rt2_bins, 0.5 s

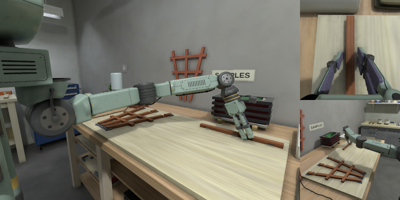R 856 -380 45, 1 -46 -89, -100 -1 0, 37. Base. Camera 144 -514 311, 68 70 -19, 71 -70 -2

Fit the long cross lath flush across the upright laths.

0 128 128 128 128 128 128 254 128 128 128
